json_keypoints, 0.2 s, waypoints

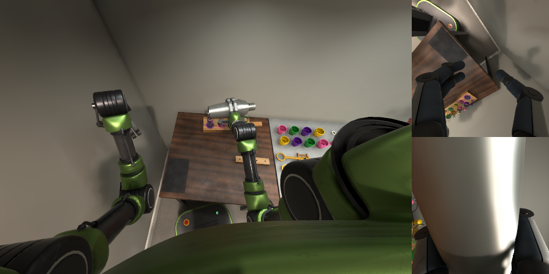R 591 -277 290, 100 -10 0, 0 0 100, 35, tips 0 -36 143, 12 16 143, -12 17 143. L 536 200 322, 0 0 -100, 90 43 0, 56, tips 0 37 146, 12 -35 146, -12 -35 146. Base. Head -15 60. Camera 98 -17 885, 48 -13 -87, -27 -96 0
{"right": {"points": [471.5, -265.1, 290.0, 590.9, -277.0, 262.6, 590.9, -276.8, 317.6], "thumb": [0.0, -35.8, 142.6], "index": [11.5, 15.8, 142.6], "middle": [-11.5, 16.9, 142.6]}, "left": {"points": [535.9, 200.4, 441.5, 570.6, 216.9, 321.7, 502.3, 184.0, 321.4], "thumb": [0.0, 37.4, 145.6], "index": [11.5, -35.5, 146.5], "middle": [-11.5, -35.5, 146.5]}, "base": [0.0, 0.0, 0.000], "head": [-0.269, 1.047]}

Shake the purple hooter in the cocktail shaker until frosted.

{"right": {"points": [474.3, -227.3, 290.9, 594.1, -228.6, 269.6, 594.5, -228.7, 310.0], "thumb": [0.0, -0.3, 131.7], "index": [11.5, -9.4, 132.0], "middle": [-11.5, -13.0, 128.7]}, "left": {"points": [535.7, 197.5, 442.1, 570.4, 214.4, 322.3, 502.0, 181.4, 321.9], "thumb": [0.0, 37.4, 144.9], "index": [11.5, -36.4, 146.4], "middle": [-11.5, -36.4, 146.4]}, "base": [0.0, 0.1, 0.000]}
